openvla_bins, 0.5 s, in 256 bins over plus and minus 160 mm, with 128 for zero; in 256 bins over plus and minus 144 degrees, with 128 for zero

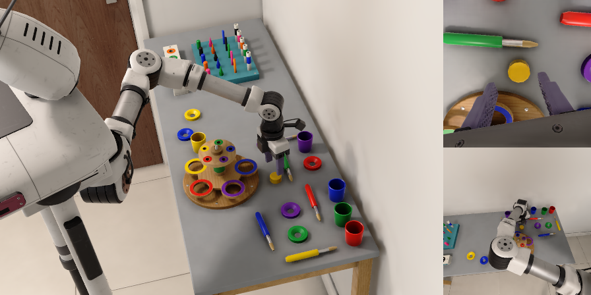R 159 51 1820, 10 74 66, 44 57 -70, 56. Base. Camera 1334, -10 -74 -67

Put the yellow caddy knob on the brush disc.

129 134 133 128 128 128 130 128 128 128
